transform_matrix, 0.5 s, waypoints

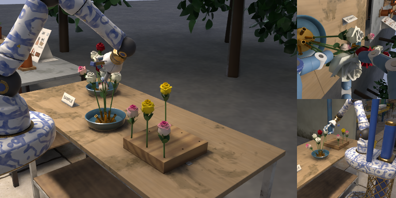R 492 40 240, 13 81 -57, 56 41 71, 47, tips 0 -33 146, 26 15 146, -27 15 146. Base. Camera -237 -1074 611, 62 70 -35, 75 -66 2
matrix: -0.815 0.564 0.135 0.492 0.420 0.414 0.808 0.040 0.399 0.715 -0.574 0.240; gripper: 0.047; thumb: 0.000 -0.033 0.146; index: 0.026 0.015 0.146; middle: -0.027 0.015 0.146
base: 0.000 0.000 0.000

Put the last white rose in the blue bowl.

matrix: -0.816 0.563 0.134 0.492 0.418 0.413 0.809 0.040 0.400 0.716 -0.572 0.230; gripper: 0.032; thumb: 0.000 -0.031 0.145; index: 0.022 0.015 0.145; middle: -0.023 0.013 0.144
